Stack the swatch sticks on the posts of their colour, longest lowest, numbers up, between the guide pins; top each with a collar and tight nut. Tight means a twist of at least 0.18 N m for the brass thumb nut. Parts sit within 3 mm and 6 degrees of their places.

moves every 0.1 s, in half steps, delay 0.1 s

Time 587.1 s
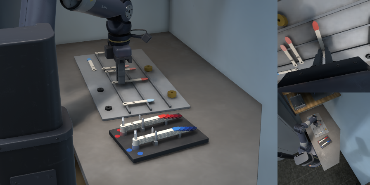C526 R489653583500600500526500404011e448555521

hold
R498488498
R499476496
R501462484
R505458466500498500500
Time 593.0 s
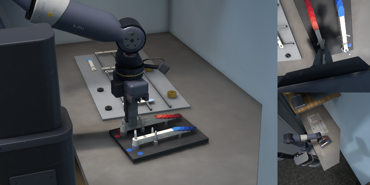C526 R497646505500600500542500409011e423549493

hold
hold
hold
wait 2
R500488502
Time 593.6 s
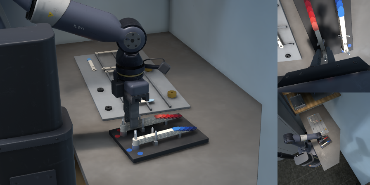C526 R497646505500600500542500409021e423549493

R500474502
R499462504
R497458512
R495468534500502500500
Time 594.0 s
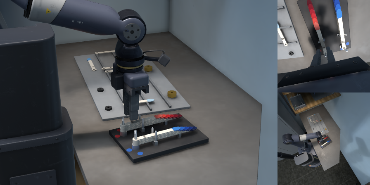C526 R497640506500600500542500409021e421549492

R492482556
R489496579500502500500
R487504595500504500500
R485508603500506500500
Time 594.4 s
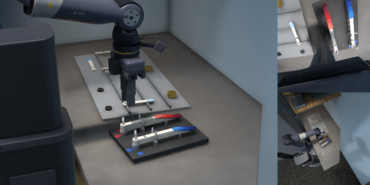C526 R495637519500600500540500409021e421549490

R485510605502506500500
R485510605502506500500
R483510605502506500500
R485510607502506500500
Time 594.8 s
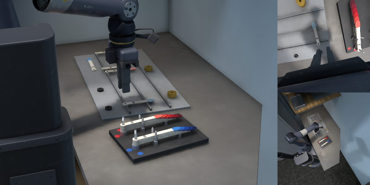C526 R492639542500600499536499407021e429549493

R485510607502506500500
R485508605502506500500
R485508605502506500500
R485510605502506500500
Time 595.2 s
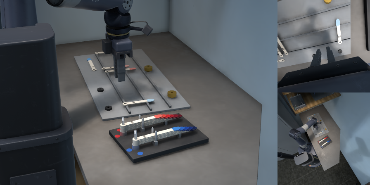C526 R489641565500600499532499405021e439550503

R485510605502504500500
R485510603502504500500
R486510599502504500500
R488510590502504500500
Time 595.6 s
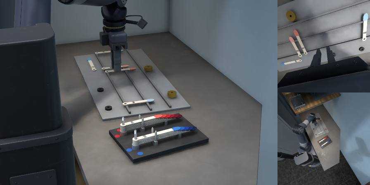C526 R486643587500600499529499404021e445553518

R490508576502504500500
R491508559
R494508546
R496508528
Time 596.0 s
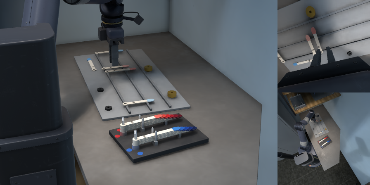C526 R484645603500600500527500404021e448558531

R499508514
hold
R500502502
hold
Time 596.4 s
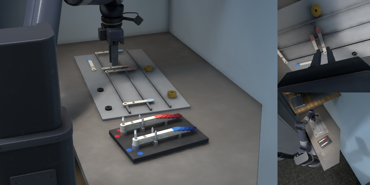C526 R483646606500600500527500404021e449560534

hold
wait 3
R499498496
hold
hold
